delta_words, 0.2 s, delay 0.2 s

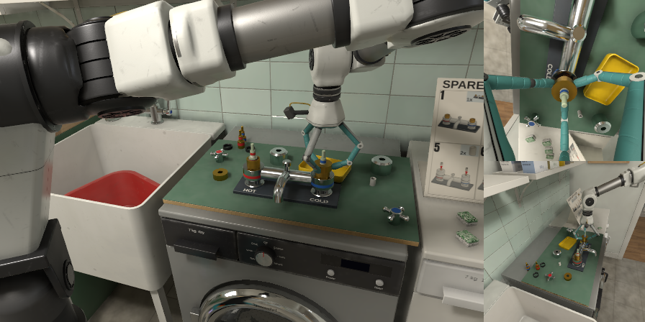R 171 461 743, 0 100 1, 61 -1 80, 37, tips 0 -25 166, 22 13 167, -21 13 167. Base. Camera 1383, -3 48 88, 100 6 0

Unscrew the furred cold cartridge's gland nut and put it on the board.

R left 1 up 1 away 1 cw 12 tipleft 1 open 3t500498500i501501500m498501501 B500500500
